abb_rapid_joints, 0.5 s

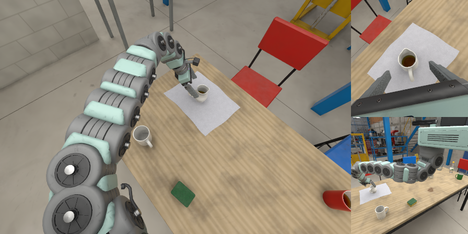R joints -71 33 27 -4 -37 -24 -97, 732 201 883, 27 -41 -87, -84 -55 0, 110. Torso joints 225. Base. Camera 271 32 1531, 36 22 -91, 53 -85 0
MoveAbsJ [-71.3,32.9,27.2,-4.3,-36.9,-24.2,-96.7], vmax, fine, tool0;
g_MoveTo 109.7;
Set_torso [225.4];
Set_base [0.0,0.0,0.0];

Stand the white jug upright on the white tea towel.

MoveAbsJ [-74.0,32.3,27.8,-2.0,-35.1,-26.6,-100.3], vmax, fine, tool0;
Set_torso [223.5];
Set_base [-0.1,-0.2,0.0];
